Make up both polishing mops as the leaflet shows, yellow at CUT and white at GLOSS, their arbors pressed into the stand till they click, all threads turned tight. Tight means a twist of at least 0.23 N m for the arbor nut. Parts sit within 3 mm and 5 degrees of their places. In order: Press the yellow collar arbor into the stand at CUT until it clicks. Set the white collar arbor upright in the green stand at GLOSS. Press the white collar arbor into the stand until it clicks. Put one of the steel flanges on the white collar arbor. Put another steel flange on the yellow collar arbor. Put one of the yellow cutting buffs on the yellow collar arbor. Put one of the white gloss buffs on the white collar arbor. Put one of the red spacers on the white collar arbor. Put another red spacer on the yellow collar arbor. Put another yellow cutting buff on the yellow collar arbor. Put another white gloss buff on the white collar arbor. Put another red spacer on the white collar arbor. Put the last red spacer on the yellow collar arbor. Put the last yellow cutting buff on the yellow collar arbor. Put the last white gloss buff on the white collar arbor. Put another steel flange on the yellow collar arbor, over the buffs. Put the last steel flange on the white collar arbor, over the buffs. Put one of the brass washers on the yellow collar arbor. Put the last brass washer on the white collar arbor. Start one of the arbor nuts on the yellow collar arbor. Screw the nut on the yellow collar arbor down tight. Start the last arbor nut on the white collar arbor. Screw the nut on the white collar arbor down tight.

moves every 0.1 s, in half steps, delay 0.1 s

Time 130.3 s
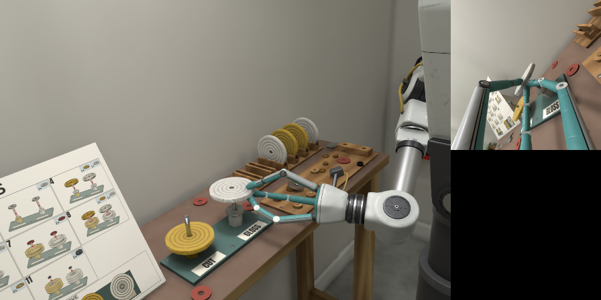C523 R505603436408496539496600501005t500487698i505504697m495505697e614566474

R500542498t500504499i497497498m504497498
R500526498t500499500i501500500m499500500
R500512498i501501500m499501500
Rt500499500i501501500m498501500
Rt500499500i502501500m498501500
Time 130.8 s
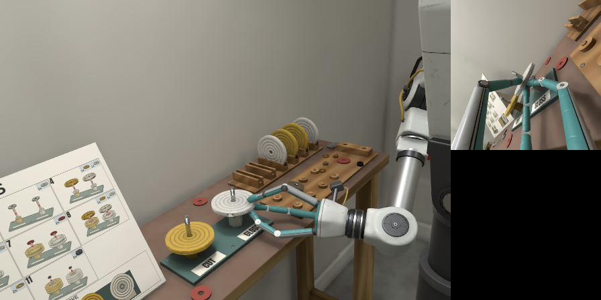C523 R505611436408496539496600501009t500485699i507506697m494506697e614568471

Rt500499499
hold
hold
R516498490t500502500e505496503
R531496485498500498500t500499500i503502500m497502500
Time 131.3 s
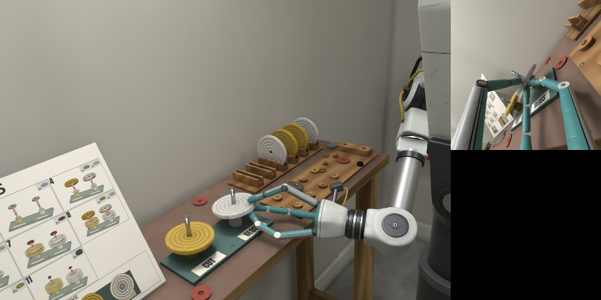C523 R505611436408496539496600501012t500483698i508506697m492507697e614568471

R545486480489500496500t500491501i512506501m488506501
R547472481475500491500t500488502i514507502m485507502
R538460494458502485500i512506502
R522452507439506477500t500496501m493503501e555454545
R503448524424512472500t500498500e552446550
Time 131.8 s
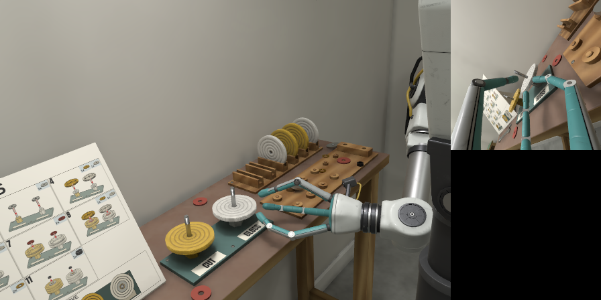C523 R513608434408507540501599486041t500473700i523514699m477514699e622565475

R493452532414516466500e544442551
R486458536412522466500i501500500e533446546
R484464537416526466500e517452539
R481470535423530466500e499458533
R479478535429534467500e484462530
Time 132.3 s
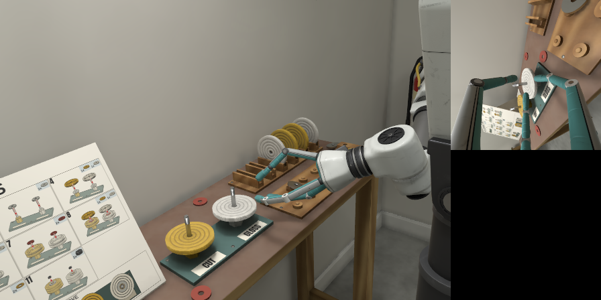C523 R512603441418544536515577438045t500471700i525514699m475515699e627556482

R479484533435536466500
R479488533439538467500
R477492534443540464500
R477496534446544463500
R473500537448548459500
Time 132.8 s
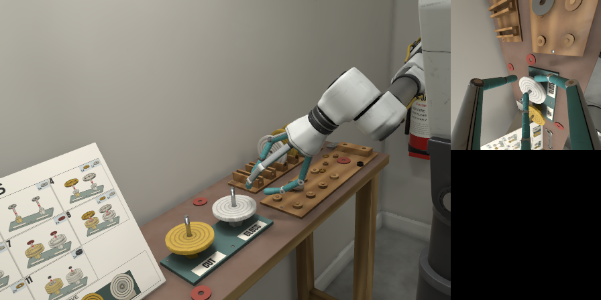C523 R509602448442578525507535407045t500471700i525514699m475515699e618549488

R472506539449554456500
R468514542450560450500
R467524542451566446500
R468542538457568444500
R472558531464562449500
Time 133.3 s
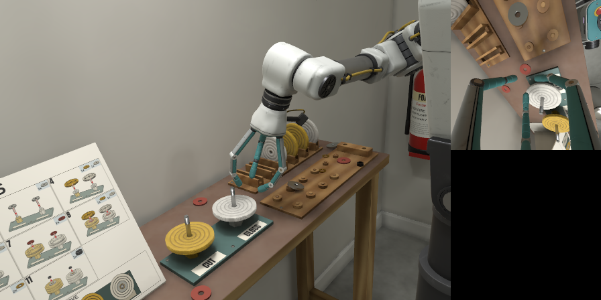C523 R505606456473596512478506403045t500471700i525514699m475515699e604545489

R484562518477544462500
R492554508489526478500
R498534500
R502516498499504496500
R502504498
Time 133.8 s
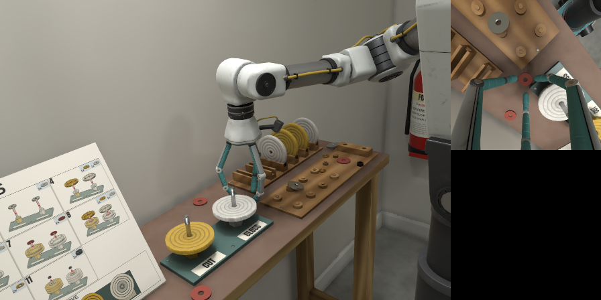C523 R504617460500600500451500413045t500471700i525514699m475515699e592547485

hold
hold
hold
R500510498
R498520498
R498526498
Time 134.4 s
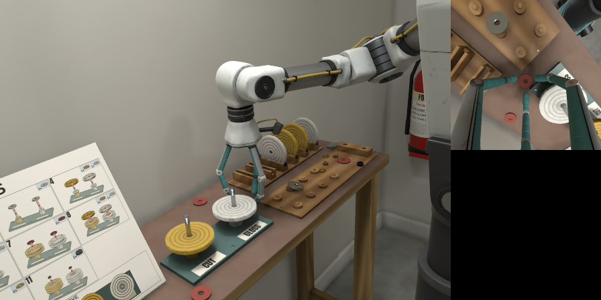C523 R504619460500600500451500413045t500471700i525514699m475515699e592548485

R498524498
R500518498
R500512498t500503500i498499500m502499500
R500506498t500505500i496498500m504497500
R500504498t500505500
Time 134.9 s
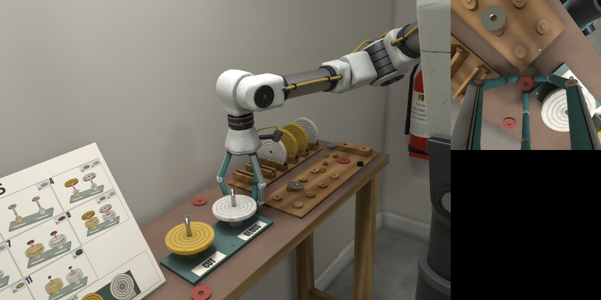C523 R503623460500600500451500413042t500473700i524514699m476514699e592549484

Rt500505500i497498500m504498500
Rt500505500i497498500m504498500
Rt500505500i497498500m504498500
Rt500501500i501500500m499500500
Rt500504499i495497499m505497499
Rt500507497i491495497m509494497
Rt500507498
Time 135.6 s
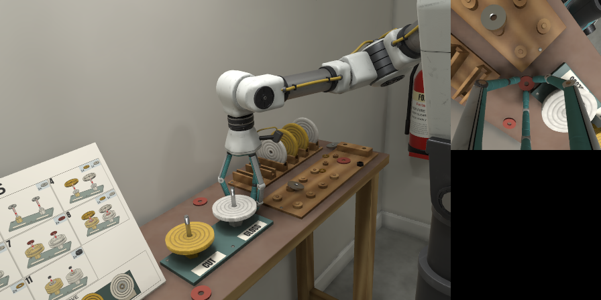C523 R503623460500600500451500413033t500479700i520512699m480512699e592549484

Rt500507498m509495497
Ri494496498
hold
Rm507496498
hold
R502498498
R502492498
R502476498
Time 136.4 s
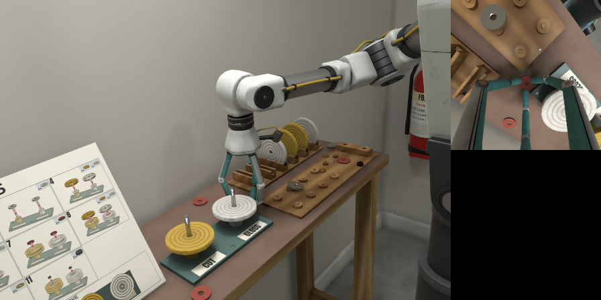C523 R503623460500600500451500413024t500483698i517510698m484509698e592549484

R500454498
R499422496500496500500
R498392492500492500500
R491370479500486500500
R483364461500480500500e457426528
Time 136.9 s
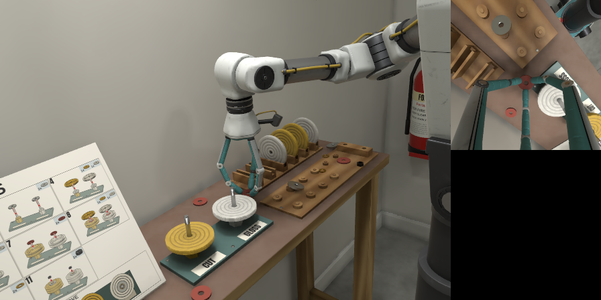C523 R503610460500600500453500412024t500483698i517510698m484509698e591545486

R473372434500472500500e438408524
R466390411500466500500e422394520
R464428404500462498500e422418501
R468482411500460498500e435460486
R475522434500466498500e459496481
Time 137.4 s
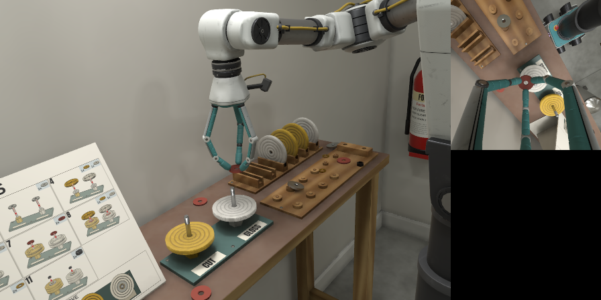C523 R497589444500600500475500403024t500483698i517510698m484509698e576527489

R485540462
R494532483
hold
hold
R500502498
